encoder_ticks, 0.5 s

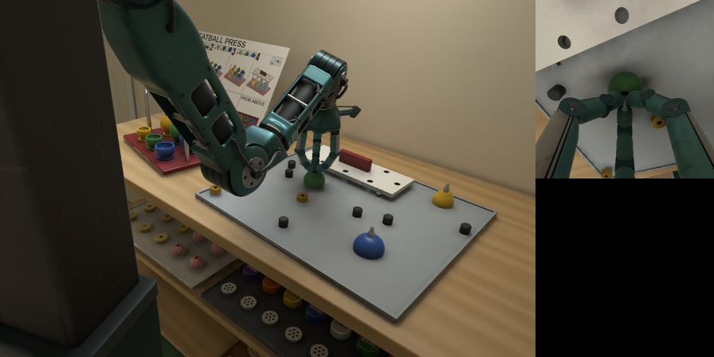R joints 24 23 100 23 -90 150, 520 -147 61, 0 0 -100, -97 -23 0, 6, tips 0 -11 152, 10 6 152, -10 6 152. Torso joints 701. Base. Camera -317 -308 468, 84 28 -47, 33 -94 3
2318,2314,3189,2306,1027,3756,6,0,-11,152,10,6,152,-10,6,152,701,0,0,2048

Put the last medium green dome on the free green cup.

2227,2358,3275,2307,911,3809,0,0,-1,146,-2,-1,145,4,-2,144,701,0,0,2048
